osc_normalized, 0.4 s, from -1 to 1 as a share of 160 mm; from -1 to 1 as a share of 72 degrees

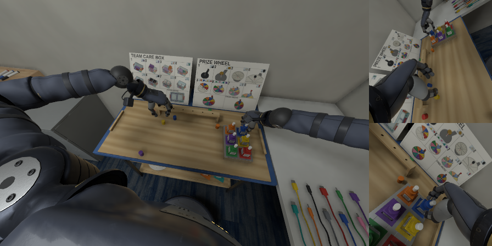R 591 -120 98, 0 -1 -100, 91 42 -1, 30, tips 15 24 125, 23 69 125, 6 69 125, -10 40 66, -21 39 60. L 431 279 191, 0 0 -100, -57 82 0, 34, tips 14 -22 125, 24 -72 126, 6 -72 125, -10 -40 66, -22 -39 60. Base. Head 23 53. Camera 119 28 624, 56 24 -79, 39 -92 0

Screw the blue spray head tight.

[0.002, -0.005, 0.003, -0.001, 0.005, 0.279, 0.39, 0.000, 0.000, 0.000, 0.000, 0.000, 0.000, 0.000, 0.000, 0.000, 0.000, 0.000, 0.000, 0.000, 0.000, 0.000, 0.000, 0.000, 0.000, 0.000, 0.000, 0.000, 0.28, 0.000, 0.000, 0.000, 0.000, 0.000, 0.000, 0.000, 0.000, 0.000, 0.000, 0.000, 0.000, 0.000, 0.000, 0.000, 0.000, 0.000, 0.000, 0.000, 0.000]
